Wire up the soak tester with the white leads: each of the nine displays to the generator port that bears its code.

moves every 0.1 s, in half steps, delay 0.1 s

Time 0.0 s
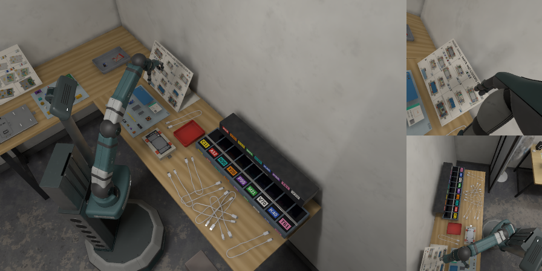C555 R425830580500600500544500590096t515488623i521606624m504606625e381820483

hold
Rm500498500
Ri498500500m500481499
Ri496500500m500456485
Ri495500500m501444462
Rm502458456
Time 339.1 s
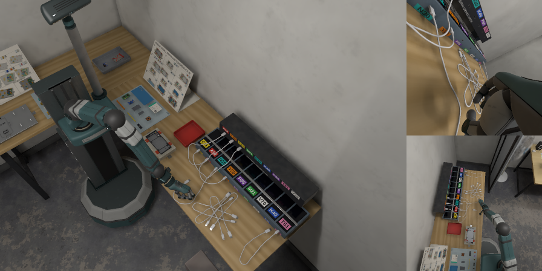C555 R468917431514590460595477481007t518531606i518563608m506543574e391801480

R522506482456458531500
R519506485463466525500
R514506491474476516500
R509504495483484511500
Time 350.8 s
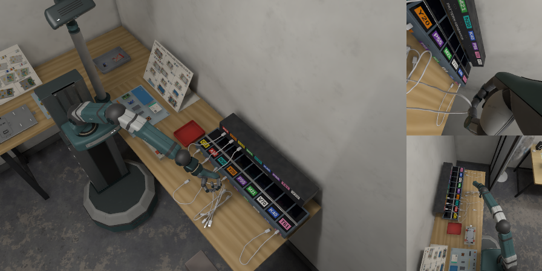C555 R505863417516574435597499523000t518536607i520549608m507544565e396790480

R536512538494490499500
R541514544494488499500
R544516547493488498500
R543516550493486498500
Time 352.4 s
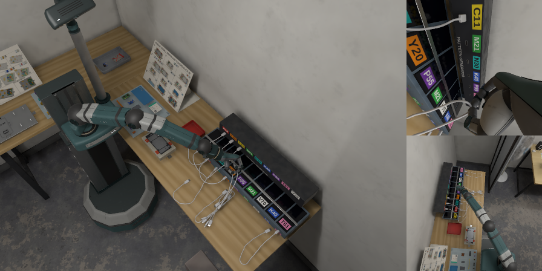C555 R537878451540561432586500551000t518536607i520549608m507544565e411815492

R522514526493494495500
R516512520
R510508512499498498500
R505502506499498498500
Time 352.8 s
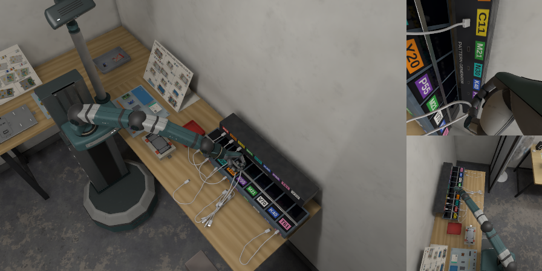C555 R541881455544558432584500554000t518536607i520549608m507544565e413821494

hold
hold
hold
R500500500
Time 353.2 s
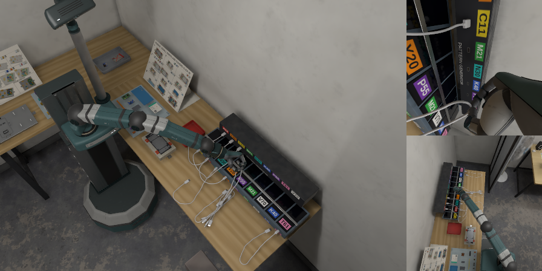C555 R542881456545557432584500555000t518536607i520549608m507544565e413822495

hold
hold
hold
B506500500
B518500500
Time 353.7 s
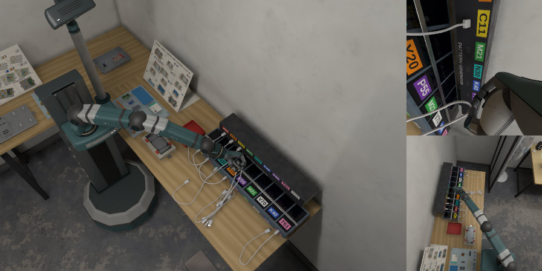C555 R542881456545557432584500555000t518536607i520549608m507544565e413822495

B533500499
B546500499
B556500499
B561500499
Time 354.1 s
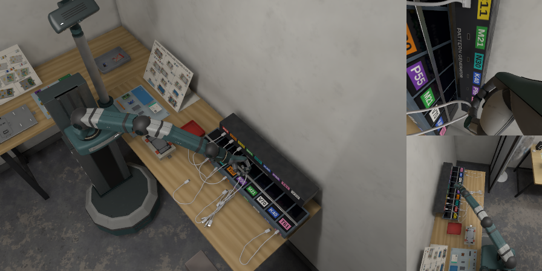C555 R549881447545557431584500555000t518536607i520549608m507544565e421822485

B562500499
B558500499
B550500500
B539500500
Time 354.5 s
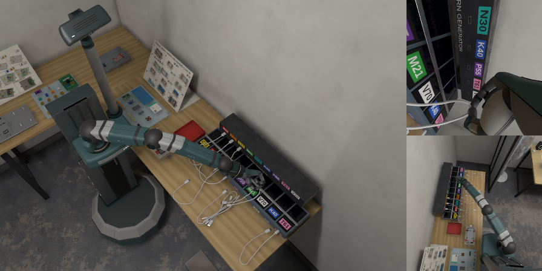C555 R565881427545557432584500555000t518536607i520549608m507544565e436822466

B524500500
hold
hold
hold
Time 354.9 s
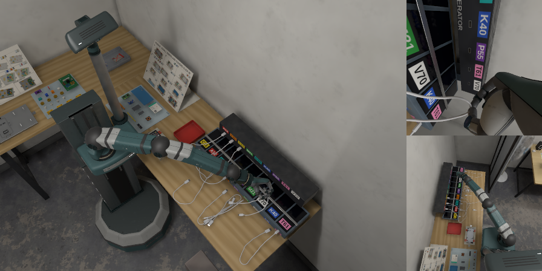C555 R572881417545557431584500555000t518536607i520549608m507544565e443823457

hold
hold
hold
hold
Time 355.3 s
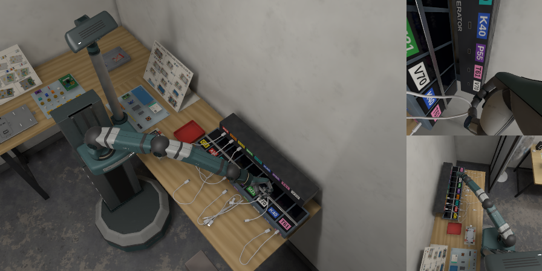C555 R572881418545557431584500555000t518536607i520549608m507544565e443822457

hold
R493488498501502502500
R483474495504502502500
R470450491508506504500i501495497
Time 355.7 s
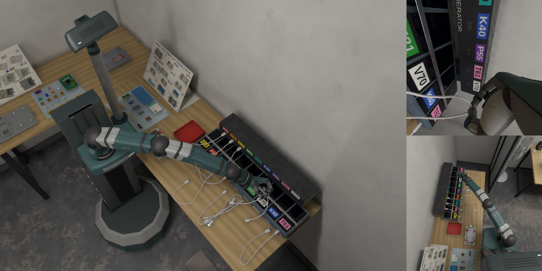C555 R571881418544558432584500555000t518536607i520549608m507544565e443821457

R457434489509508505500
R451420488511508507500
R450414486511508507500t500505497i500495496m500500499
R452412485511510507500t500506497i500494496
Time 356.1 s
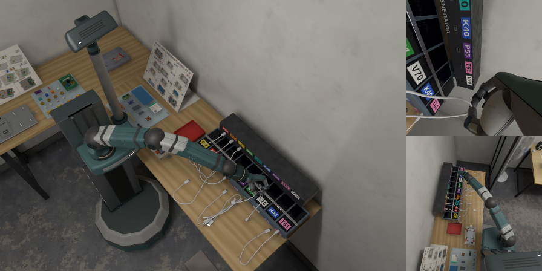C555 R563868416540563433586499551000t518536607i520549608m507544565e438804457

R455416485511508507500t501507497i501493495m500501498
R464434488508506506500
R477458491504504505500
R491482495t500506497i500494496m500500499
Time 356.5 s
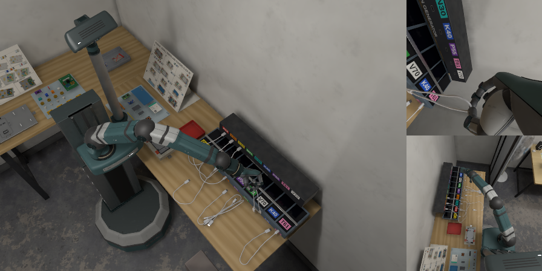C555 R554852414534568435589500546000t518536607i521549608m507545564e431789457

R497492497t500504498i500496497
Rm500499501
hold
hold
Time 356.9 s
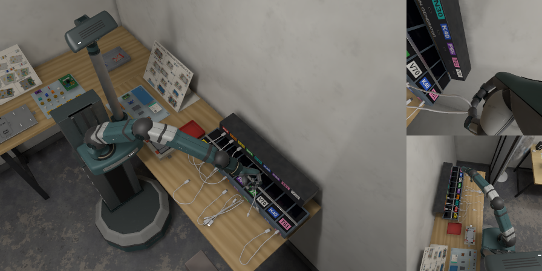C555 R553850413532569435589500545000t517536607i519549608m507545563e430787457

Rm500500501
hold
hold
hold
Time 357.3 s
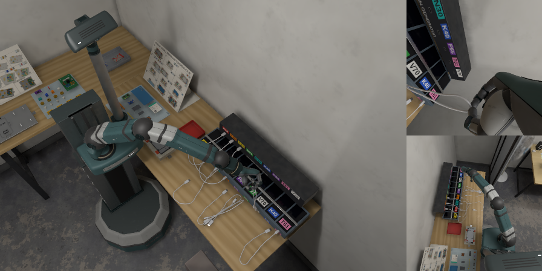C555 R553850413532569435589500545000t517536606i519549608m507544564e430787457

hold
hold
hold
hold
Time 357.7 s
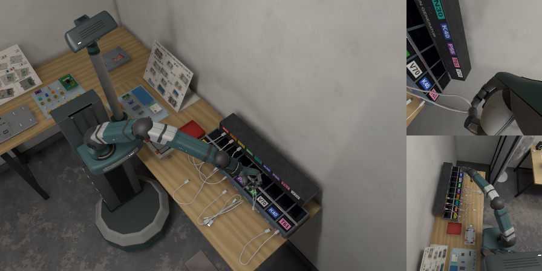C555 R553850413532569435589500545000t517536606i519549608m507544564e430787457

hold
hold
hold
hold
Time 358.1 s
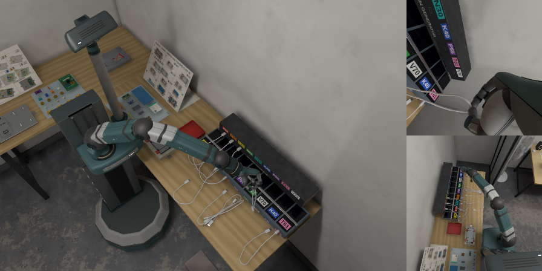C555 R553850413532569435589500545000t517536606i519549608m507544564e430787457

hold
hold
hold
hold
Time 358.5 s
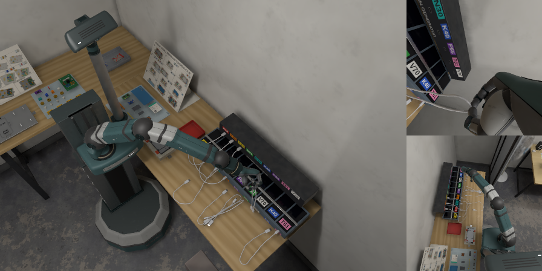C555 R553850413532569435589500545000t517536606i519549608m507544564e430787457

hold
hold
hold
hold
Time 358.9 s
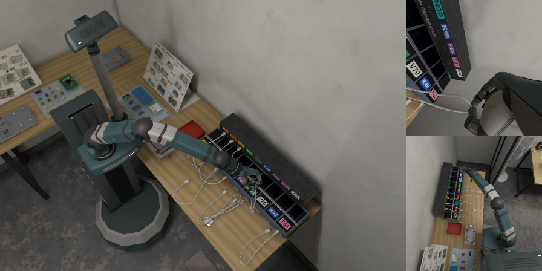C555 R553850413532569435589500545000t517537606i519549608m507544564e430787457

R508508491502502499500
R518518478
R530536460500504500500
R532552451500506500500
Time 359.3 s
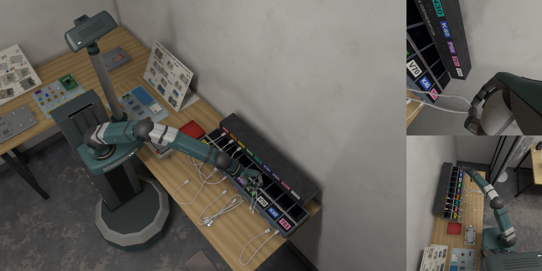C555 R555851411532570436590500544000t517537606i519549608m507544564e432791456

R514568445500508500500t501505498i501495497
R488576445500508500500i501494496
R463576448499508498500i501495497m500501499
R447576448499510498500t501504498
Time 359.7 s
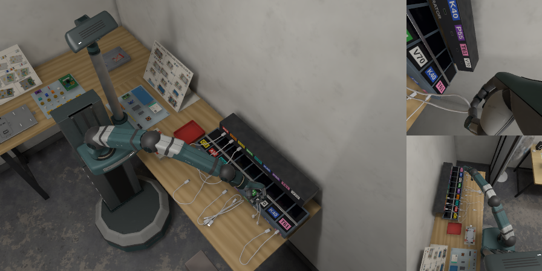C555 R557864401528570435592500540000t517537607i520549608m507544564e436804450

R440572448500510500500m499500500
R436570447500510500500m500499501
R433570446500510500500i501496497
R433572446500512500500
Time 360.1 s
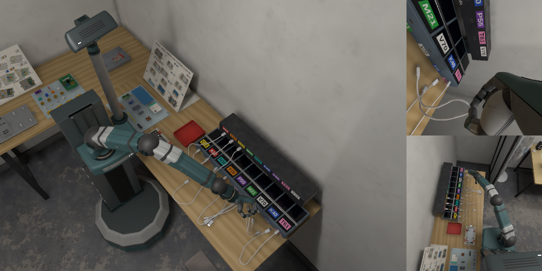C555 R546880390524570433594500533000t517536607i519549608m506545564e434802446

R437574448500510500500
R440578448500510500500
R440580448500510500500
R441582453501510502500
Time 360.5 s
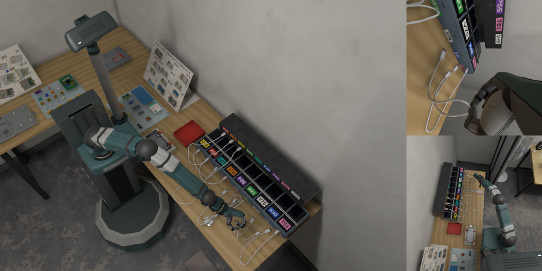C555 R531897378518570431597499525000t517536606i520549608m507544565e432806438

R445582455500510500500
R449580459500508500500
R455570464500508500500
R463560471500506500500
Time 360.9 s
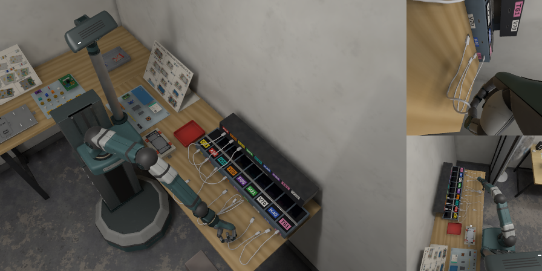C555 R521912370514570430598499519000t517536606i520549608m507544565e431813434

R470550476500506500500
R475542479
R482530484500504500500
R487520490
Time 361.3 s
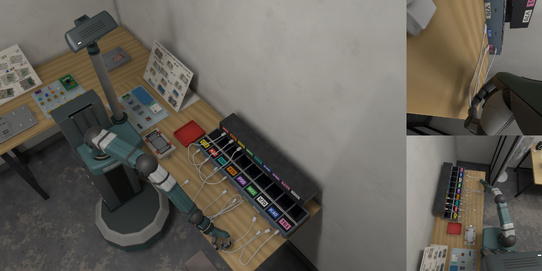C555 R514924365511570429599500515000t517536607i520549608m507544565e430821429

R493508495
hold
hold
R500500500
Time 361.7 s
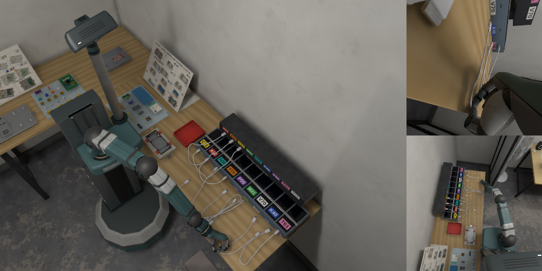C555 R513926364510570429599500514000t517536607i520549608m507544565e430822429

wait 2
R502488509500498500500
R505472519
R509444534500494500500
R512426547498492501500
R514412555498490501500i501495497
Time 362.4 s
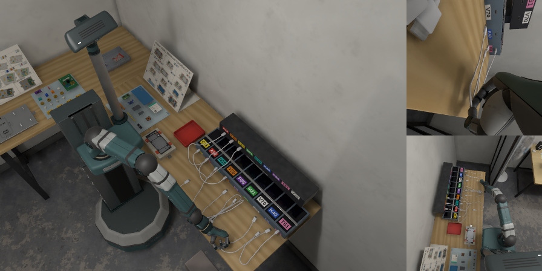C555 R514920368512570429599500516000t517536607i520549608m507544565e430816431

R515408560500490500500t501505498
R515412560500490500500t501506497i501494496m500501499
R517420561500490500500t501507497
R515426563501490502500t501507496i501493495
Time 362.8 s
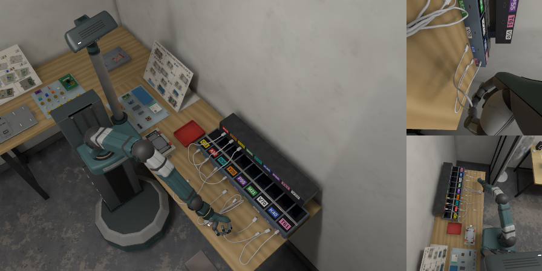C555 R517902380517569430597500523000t517536607i520549608m507544564e428799438

R516430564501490502500t502508496i502492495m500500499
R515434560500490500500
R513440557500492500500t501507496i501493495
R510454544501494502500t501506497i501494496
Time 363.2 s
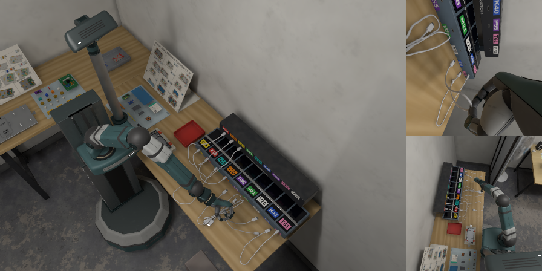C555 R521887393522569431595500530000t517537607i519549608m507545563e425787446

R507470531500496500500t501504498i501496497
R503486513500498500500m500500501
R501496504
Rm500500502
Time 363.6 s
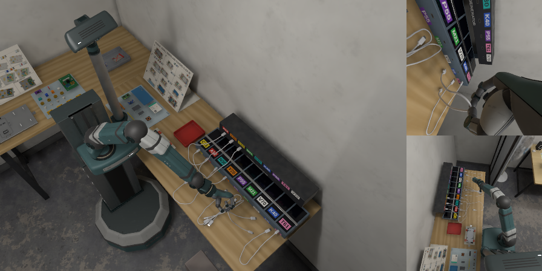C555 R522880399524569432594500533000t518536607i521549608m507545563e423782450

hold
hold
R498508491500502500500
R495520481500504500500
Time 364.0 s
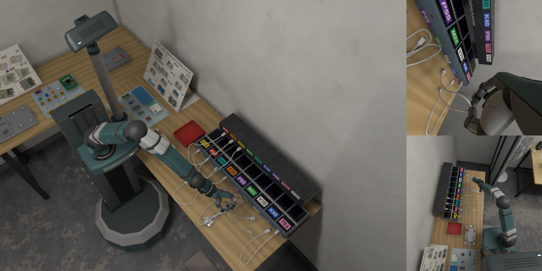C555 R522880399524569432594500533000t518536607i521549608m507545565e423782450

R490538462500506500500
R484554449500508500500
R479566437502512499500
R477570434502512499500
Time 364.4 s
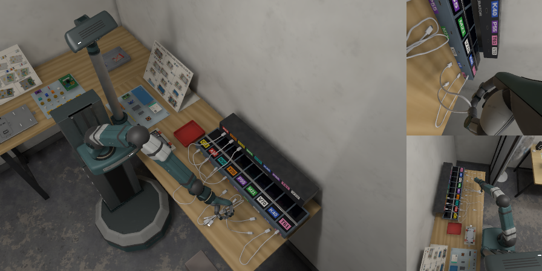C555 R520889391521569431596500529000t518536607i521549608m507545565e425787446

R474572433500512500500
R475572438500510500500
R474574443500510500500
R473574448499508498500
